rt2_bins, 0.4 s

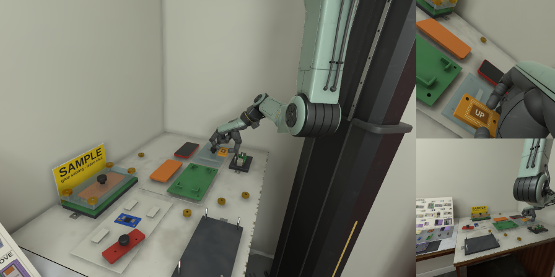R 166 -302 67, 5 -3 -100, 85 -52 6, 19, tips 22 30 129, 23 81 130, 8 53 76, -13 51 68. Base. Camera 456 515 496, -23 -89 -40, -97 23 6

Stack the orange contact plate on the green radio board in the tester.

0 68 125 126 128 130 120 247 128 128 128 128 128 128 128 128 128 128 128 128 128 128 128
